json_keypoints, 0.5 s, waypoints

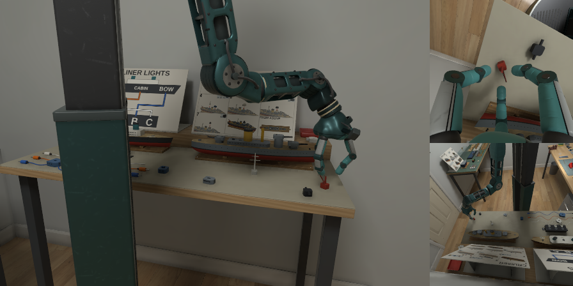R 467 9 61, 0 0 -100, -79 61 0, 42, tips 0 -29 153, 25 15 152, -25 15 152. Base. Camera -54 -598 322, 28 92 -26, 96 -29 2
{"arm": {"points": [467.2, 9.2, 181.3, 491.8, -9.5, 61.3, 442.7, 28.2, 61.3], "thumb": [0.0, -29.3, 152.7], "index": [25.2, 14.6, 152.1], "middle": [-25.4, 14.7, 152.4]}, "base": [0.0, 0.0, 0.000]}

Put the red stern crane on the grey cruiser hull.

{"arm": {"points": [468.5, 10.1, 136.1, 492.4, -9.1, 16.1, 444.6, 29.6, 16.1], "index": [25.7, 14.9, 152.1], "middle": [-25.4, 15.0, 152.4]}}
